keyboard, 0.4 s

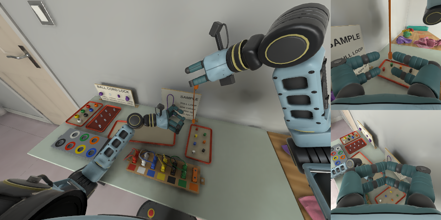R 90 179 339, -48 62 63, 80 0 60, 0, tips 19 -3 110, 19 6 111, -19 5 110, -19 -5 110. L 91 383 330, 99 3 12, 12 1 -99, 21, tips 19 19 109, 19 -19 109, -19 -19 109, -19 19 109. Base. Camera 512, 0 71 70, 100 0 0

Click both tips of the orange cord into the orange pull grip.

L> d1
